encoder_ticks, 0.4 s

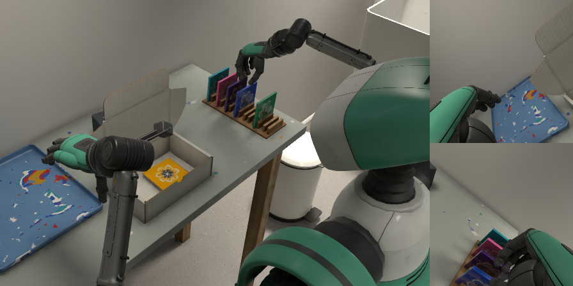R joints 75 70 -57 90 69 -60 19, 611 -399 982, 10 0 -100, 100 2 10, 16, tips 15 31 124, 21 62 125, 4 62 125, -12 63 121, -27 64 109. L joints 48 41 -15 127 34 -98 34, 525 224 1067, 27 0 -96, -96 0 -27, 96, tips 15 12 123, 21 -106 124, 4 -106 125, -13 -107 122, -28 -104 102. Torso joints 229. Base. Camera -78 606 1732, 47 -61 -63, -74 -66 8
2897,2840,1396,3074,2837,1370,2260,16,15,31,124,21,62,125,4,62,125,-12,63,121,-27,64,109,2590,2510,1880,3491,2437,931,2429,96,15,12,123,21,-106,124,4,-106,125,-13,-107,122,-28,-104,102,229,0,0,2048

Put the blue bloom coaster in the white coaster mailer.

2876,2849,1347,3065,2820,1447,2284,16,15,31,124,21,62,125,4,62,125,-12,63,121,-27,64,109,2594,2510,1880,3492,2437,928,2429,96,15,12,123,21,-106,124,4,-106,125,-13,-107,122,-28,-104,102,228,0,0,2048
